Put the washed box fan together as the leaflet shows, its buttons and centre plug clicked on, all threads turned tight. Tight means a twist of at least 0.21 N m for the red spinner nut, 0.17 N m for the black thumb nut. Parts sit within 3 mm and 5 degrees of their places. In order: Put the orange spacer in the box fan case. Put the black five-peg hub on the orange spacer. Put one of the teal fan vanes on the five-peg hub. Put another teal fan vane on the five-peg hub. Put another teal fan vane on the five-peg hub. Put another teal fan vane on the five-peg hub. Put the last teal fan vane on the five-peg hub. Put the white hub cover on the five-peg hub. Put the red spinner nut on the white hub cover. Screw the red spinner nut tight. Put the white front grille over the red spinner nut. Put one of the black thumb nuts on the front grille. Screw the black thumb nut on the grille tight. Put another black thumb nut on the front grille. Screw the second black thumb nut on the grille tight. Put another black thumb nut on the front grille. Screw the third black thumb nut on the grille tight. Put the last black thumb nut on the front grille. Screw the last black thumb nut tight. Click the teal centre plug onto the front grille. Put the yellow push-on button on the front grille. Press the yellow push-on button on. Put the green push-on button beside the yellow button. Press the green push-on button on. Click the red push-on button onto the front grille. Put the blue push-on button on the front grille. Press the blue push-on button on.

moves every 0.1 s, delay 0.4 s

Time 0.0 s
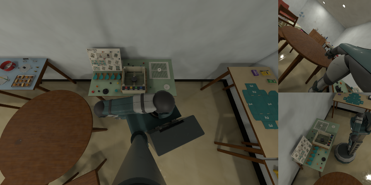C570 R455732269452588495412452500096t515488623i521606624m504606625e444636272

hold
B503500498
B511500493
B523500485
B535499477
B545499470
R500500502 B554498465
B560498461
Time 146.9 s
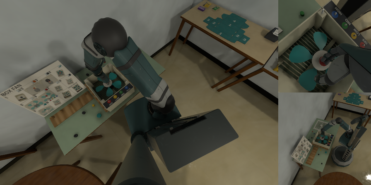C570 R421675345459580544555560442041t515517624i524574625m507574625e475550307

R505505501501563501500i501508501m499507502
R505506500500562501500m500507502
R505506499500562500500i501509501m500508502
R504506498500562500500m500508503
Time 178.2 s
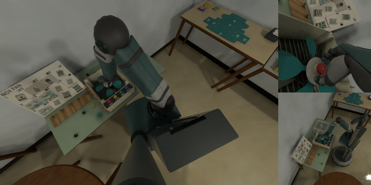C570 R425683341506597525403500524046t515516624i524577625m506577625e477549307

Rt500504501i500495500m500495500
hold
Rt500504500i500495500m500495500
Rt500505500i500495500m500495500
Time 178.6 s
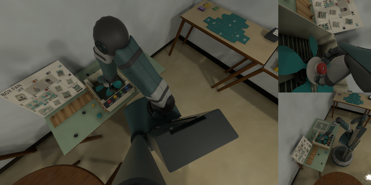C570 R425684341505595530402500518046t515516624i524577625m506577625e477549307

Rt500505500i500495500m500495500
Ri500495500m500495500
Rt500504500i500495500m500495500
Rt500505500i500495500m500500499
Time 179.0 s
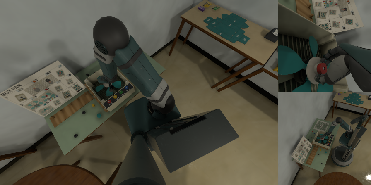C570 R425684341505595530402500518037t515520624i524572625m506572625e477549307

Rt500505500i501500500m500500499
Rt500501500i500499500m500498500
Rt501511497i499493498m500492498
Rt502521492i498487496m499486495
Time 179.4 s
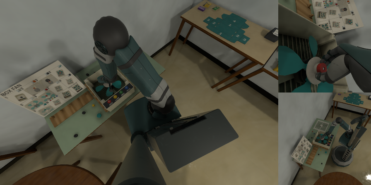C570 R425683341505595530402500518027t515525625i524567626m507568626e477549307

Rt503530488i497483494m499483493
hold
Ri498485495m499483493
hold
R500499501498502500500
R500499501496505501500
R500499502494508502500
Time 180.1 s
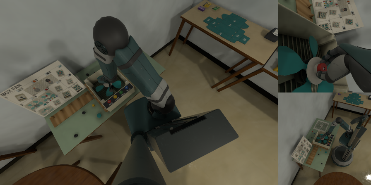C570 R425684341505595530402500518021t515529624i524564625m506567625e476550307

R500499502493509502500
R501499503493509502500
R501499503494509502500
R501499503494509502500
R501499503494509502500t506530489i497488496
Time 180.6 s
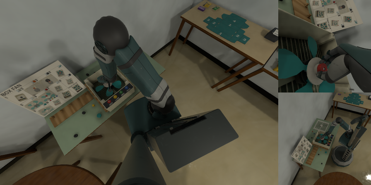C570 R424684340506597525403500524021t514529624i524562625m506567625e477549307

R501499503494510503500
R502499503494510503500
R502499503494510503500
R502499503494510503500
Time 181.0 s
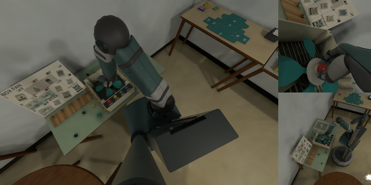C570 R424684341506599515407500536021t513529624i524562625m506567625e477549308

R502499503494509503500
R502499502495509503500
R502499502495510504500
R502499503495510504500t506530488i498487495m500484494
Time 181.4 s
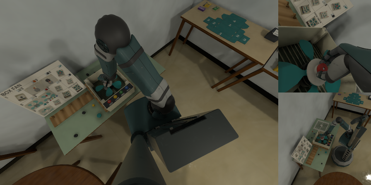C570 R424683341503600506412500548021t514529624i524563625m506567625e478549309

R502499503495510504500
R503499502495510504500
R503500502495510504500
R503500502495509504500
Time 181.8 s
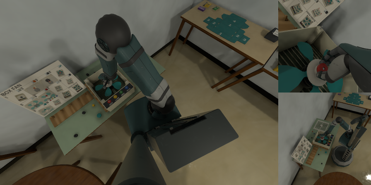C570 R424683341498600498419500559021t514529624i524563625m506567625e478549309

R503499502496507503500
R502499501498504502500
hold
hold
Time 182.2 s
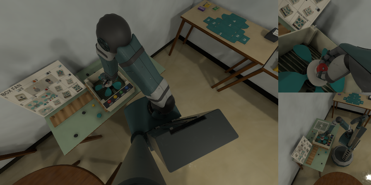C570 R424683341492599492428500569021t514528624i525562625m507567625e478549310

Rt506523492i497490497m499487496
Rt502508498i499497499m500495499
Rt500499500i500501500m500501500
Rt500497500i500503500m500503500
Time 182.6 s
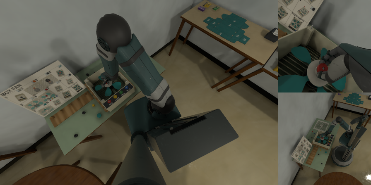C570 R424683341488599490432500574021t513528624i524563625m507567625e478549310

Rt500495500i500505500m500505500
Rt501487500i500514500m499512500
Rt501489500i500515500m499510500
Rt501494500i499510500m499504500
Rt501499500i499502500m500499500
Rt501501500i499498500
